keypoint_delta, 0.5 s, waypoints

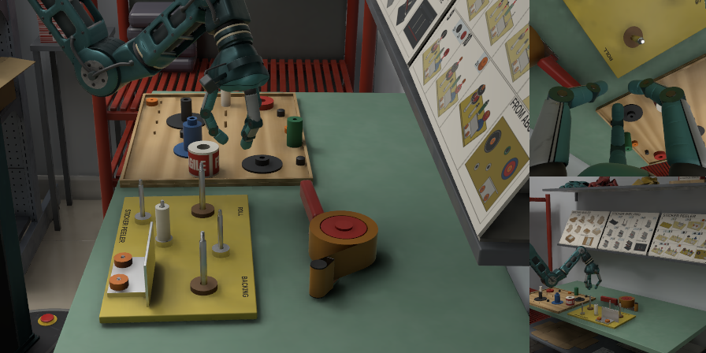R -41 547 1268, 0 100 0, -51 0 86, 33, tips 0 -25 152, 22 13 152, -22 12 152. Base. Camera 688, 0 44 90, 100 -1 0

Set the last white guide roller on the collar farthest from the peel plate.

R547503692504501510497501494t500500500i500500500m500500500 B500500500
